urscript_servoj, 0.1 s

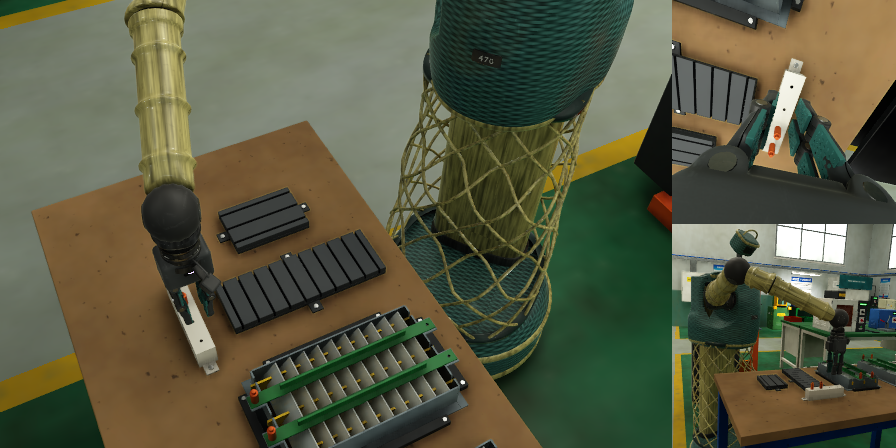R joints 111 35 51 82 112 67 -18, 871 -257 126, 1 0 -100, 81 -58 0, 25. Torso joints 702. Base. Camera 1397 290 1166, -58 -30 -76, -46 89 0
servoj([1.9321, 0.6131, 0.8848, 1.4367, 1.9534, 1.1616, -0.3103])
rq_move(198)
set_torso([0.702])
set_base([0.000, 0.000, 0.0000])

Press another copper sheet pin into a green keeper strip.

servoj([1.9501, 0.6900, 0.8583, 1.4949, 1.9273, 1.1540, -0.3298])
set_base([0.000, 0.000, 0.0003])
